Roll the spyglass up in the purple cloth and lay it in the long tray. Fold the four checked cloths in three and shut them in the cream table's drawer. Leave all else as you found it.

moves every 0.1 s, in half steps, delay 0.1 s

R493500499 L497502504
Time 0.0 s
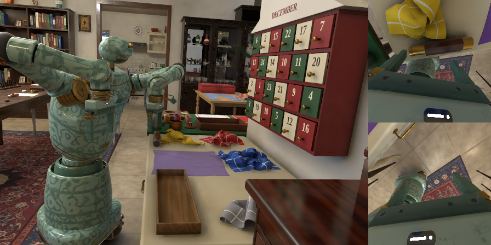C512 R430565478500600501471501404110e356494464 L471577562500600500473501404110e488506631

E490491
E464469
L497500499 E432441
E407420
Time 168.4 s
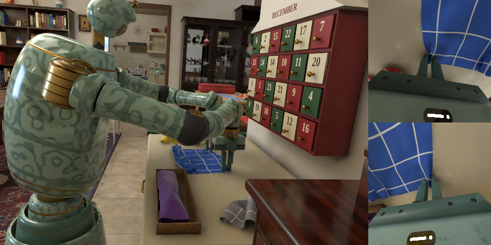C512 R544590477501600501599499516010e503536414 L534591534501600500401501489003e473535579

R496502498500500498495
hold
hold
hold
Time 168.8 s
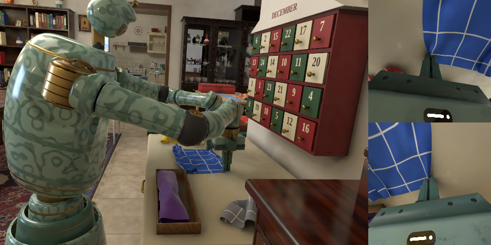C512 R544590477502600501599498517003e503536414 L534591534502600500401502489003e472535579

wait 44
R496500500 L496498500
R494494499500502498500 L496494500
R492484499500504496500 L494482499500498496500
R488472497500504496500 L490468497
R484460496501504494500 L486458496501500494500
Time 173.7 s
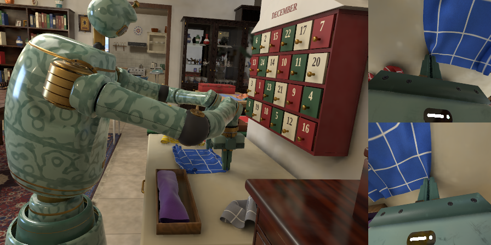C512 R544587477504600501599496515003e503534412 L533587534504600500401504488003e472533580

R482456496501504494500 L486456496501500494500
R480450496501502494500 L484450496501500494500
R478446495501502494500 L482444496501500494500
R472436495501502494500 L476436495501500494500
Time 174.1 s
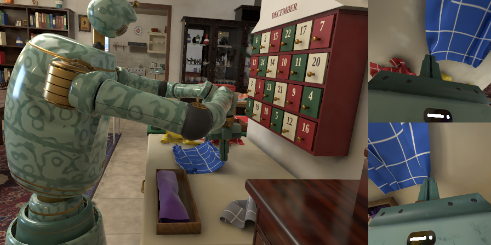C512 R540577476509600501599491513003e504529408 L531577533508600501401508488003e471527583

R465430494501502494500 L470430494501500494500
R463420491501502492500 L469422492501500492500
R465416492501502492500 L471416492501500492500
R470414494501500492500 L477414493501500494500
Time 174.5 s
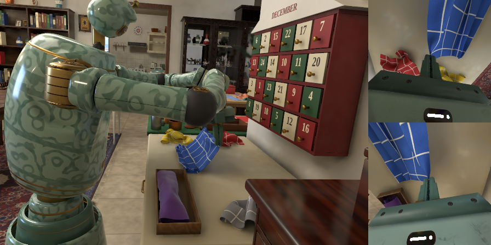C512 R533561474514599502598486511003e505517403 L525561532514599501402514488003e469518587

R476414497501500494500 L482414496501500494500
R488416497501502494500 L490416497501500494500
R494416497e497462510 L496418498501500494500
R498416498500500496500e496466516 L498418498
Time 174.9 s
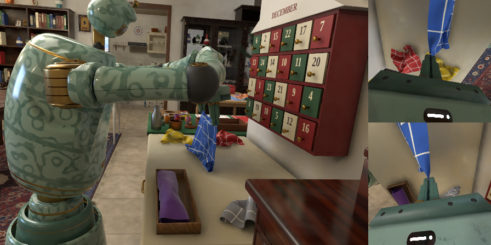C512 R531543473519598502598481510003e505504402 L523543532519598502402519488003e468506587

R498418500500500496500 L498418498500500496500
R498416500500500496500 L500416498502500496500
R498416498500500496500 L500418498502500496500e517468474
R498418498501500494500 L500418498500500496500
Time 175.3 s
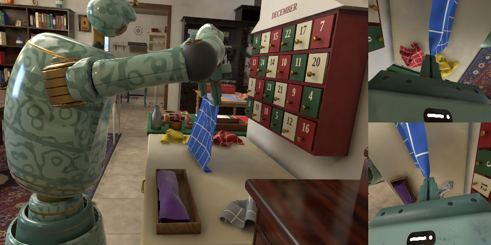C512 R531526473521598502597479510003e502491403 L524525532521598502403521489003e467495584

R498424500 L500424498501500494500
R496442500500500496500 L500442500
R496462500 L500462500
R498482500 L498482500
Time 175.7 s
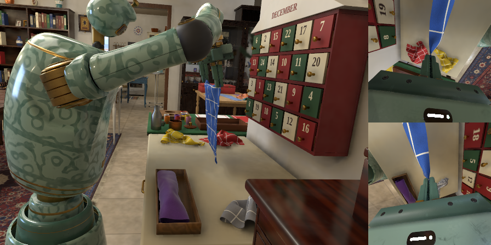C512 R531513473524597503597476510003e499483405 L525513532523597503403524489003e467487582

R498494500
hold
hold
hold
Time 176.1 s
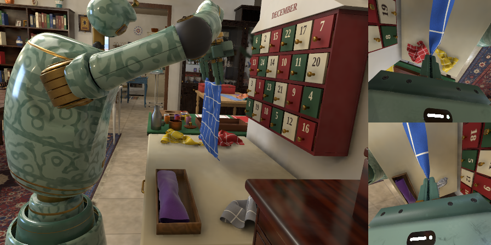C512 R531512473524597503597476510003e499482405 L525512532524597503404524489003e466487582

hold
hold
hold
hold
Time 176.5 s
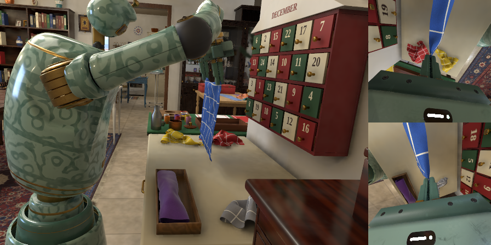C512 R531512473524597503597476510003e499482405 L525512532524597503404524489003e466487582

hold
hold
hold
hold
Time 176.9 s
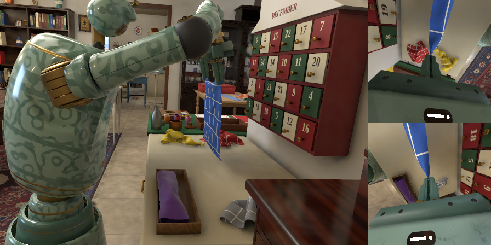C512 R531512473524597503597476510003e499482405 L525512532524597503404524489003e466487582

hold
hold
hold
hold
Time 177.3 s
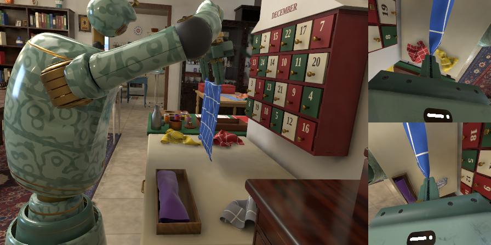C512 R531512473524597503597476510003e499482405 L525512532524597503404524489003e466487582

hold
hold
hold
hold
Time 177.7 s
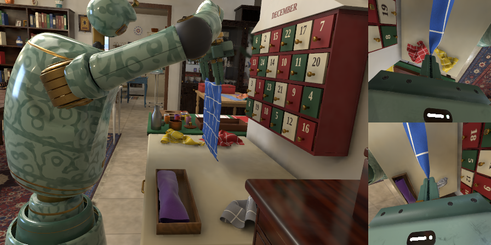C512 R531512473524597503597476510003e499482405 L525512532524597503404524489003e466487582

hold
hold
hold
hold
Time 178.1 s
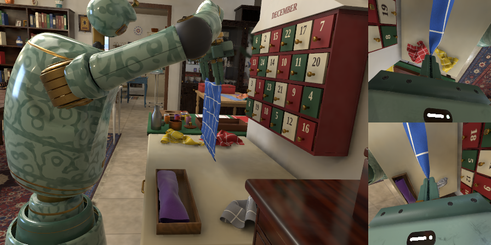C512 R531512473524597503597476510003e499482405 L525512532524597503404524489003e466487582

hold
hold
hold
hold
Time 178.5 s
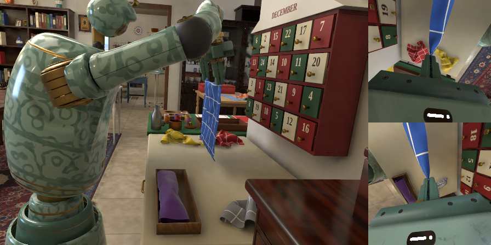C512 R531512473524597503597476510003e499482405 L525512532524597503404524489003e466487582

hold
hold
hold
hold
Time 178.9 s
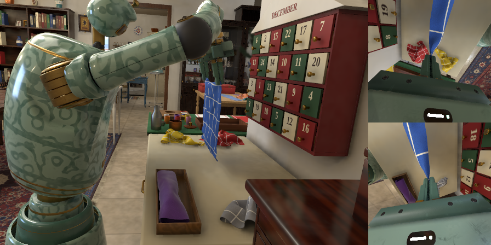C512 R531512473524597503597476510003e499482405 L525512532524597503404524489003e466487582

hold
hold
hold
hold
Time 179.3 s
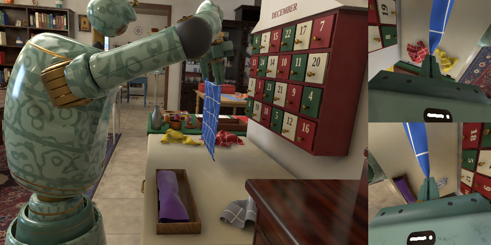C512 R531512473524597503597476510003e499482405 L525512532524597503404524489003e466487582

R510500501500500498500 L510500499500500498500
R526500503500500496500 L526500503500500496500
R546504506501498494500 L548504506501500494500
R560508505503498492500 L562506508499500492500
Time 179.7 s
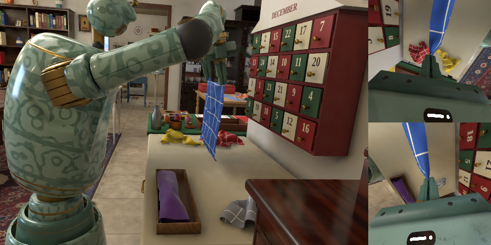C512 R537513474526597503596474511003e500484407 L530512532526597503404526489003e469488580

R560514505503500490500e521558539 L559512509501500490500
R550516504501500490500 L551516508501500488500
R532520504501500490500 L533520506501500488500
R516522502501500490500 L518522502501502490500
